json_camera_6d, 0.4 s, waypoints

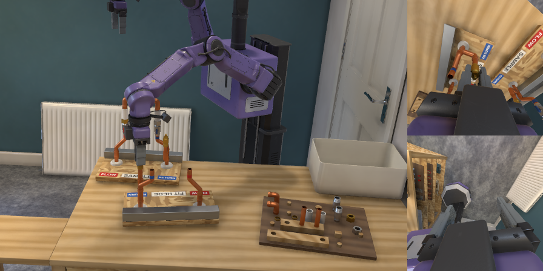R -376 -476 2151, -4 91 41, -46 -38 80, 94. L -201 76 1536, -5 91 41, -29 -40 87, 20. Base. Camera 878, 4 -91 -41
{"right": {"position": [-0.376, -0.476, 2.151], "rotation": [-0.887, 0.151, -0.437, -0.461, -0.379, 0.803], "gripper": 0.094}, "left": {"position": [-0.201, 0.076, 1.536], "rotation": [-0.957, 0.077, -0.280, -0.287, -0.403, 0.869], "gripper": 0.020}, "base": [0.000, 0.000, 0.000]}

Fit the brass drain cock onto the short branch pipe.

{"right": {"position": [-0.376, -0.476, 2.151], "rotation": [-0.887, 0.150, -0.438, -0.460, -0.379, 0.803], "gripper": 0.094}, "left": {"position": [-0.201, 0.098, 1.545], "rotation": [-0.957, 0.077, -0.281, -0.287, -0.403, 0.869], "gripper": 0.000}, "base": [0.000, 0.000, 0.000]}
